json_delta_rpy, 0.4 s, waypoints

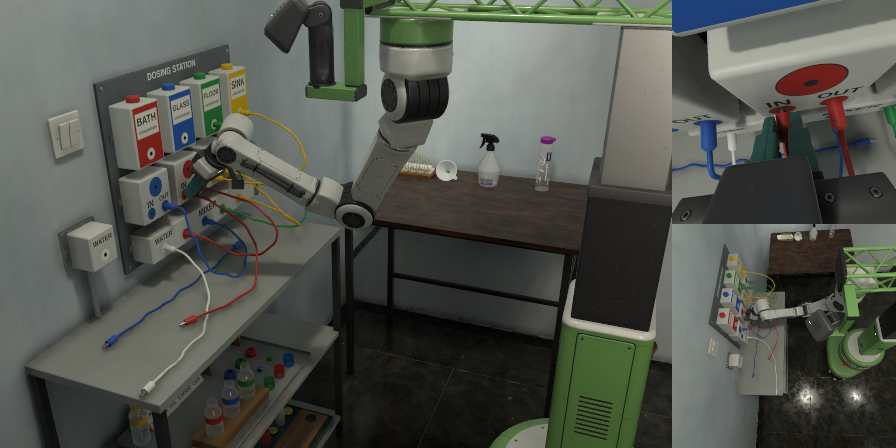R 933 -60 221, 65 0 -76, -1 -100 0, 14. Base. Camera -60 1290 842, 37 -84 -40, -92 -39 -2

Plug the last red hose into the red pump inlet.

{"arm": {"position": {"x": 22.3, "y": -0.3, "z": 1.5}, "rotation": {"roll": 0.0, "pitch": -2.9, "yaw": 0.0}, "grip": 0.00}, "base": {"forward": 0.2, "left": 0.0, "turn_left": 0.0}}
